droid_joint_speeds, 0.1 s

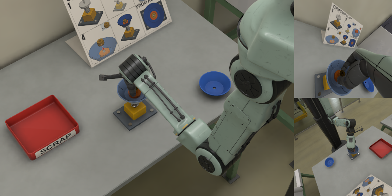R joints 9 5 107 -27 -86 45, 556 -154 148, -1 0 -100, 53 -85 -1, 9, tips 20 36 148, 21 77 150, 8 52 82, -13 49 73. Torso joints 828. Base. Camera -127 683 1442, 37 -50 -78, -81 -59 -1

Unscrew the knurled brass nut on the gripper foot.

[0.36, -0.12, 0.13, 0.83, 0.44, -1.42, 1.00, 0.000, 0.000, 0.000, 0.000, 0.000, 0.000, 0.000, 0.000, 0.000, 0.000, 0.000, 0.000, 0.000, 0.000, 0.000, 0.00]
